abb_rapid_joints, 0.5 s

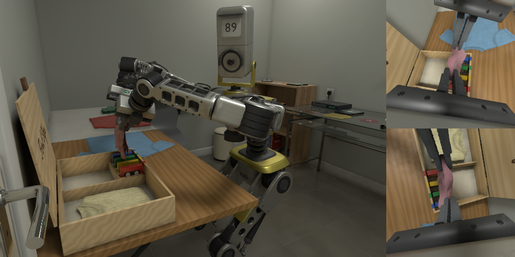R joints 118 23 -99 83 -71 73 -33, 522 -27 203, 28 28 -92, 96 1 29, 3. L joints 101 40 -83 89 -64 62 -49, 525 59 206, 23 -68 -70, -95 0 -31, 9. Torso joints 256. Base. Camera 696 865 423, -45 -85 -27, -89 46 1
T_ROB_R: MoveAbsJ [117.6,23.1,-98.6,82.8,-71.0,73.1,-33.4], vmax, fine, tool0;
T_ROB_R: g_MoveTo 3.4;
T_ROB_L: MoveAbsJ [101.4,40.5,-83.4,89.0,-64.2,61.7,-49.0], vmax, fine, tool0;
T_ROB_L: g_MoveTo 8.8;
Set_torso [256.3];
Set_base [0.0,0.0,0.0];

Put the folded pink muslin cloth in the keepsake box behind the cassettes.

T_ROB_R: MoveAbsJ [113.0,16.8,-98.9,66.6,-74.4,70.7,-43.9], vmax, fine, tool0;
T_ROB_R: g_MoveTo 3.5;
T_ROB_L: MoveAbsJ [98.4,32.3,-82.2,71.7,-65.0,61.4,-61.3], vmax, fine, tool0;
T_ROB_L: g_MoveTo 4.3;
Set_base [0.1,0.0,0.0];
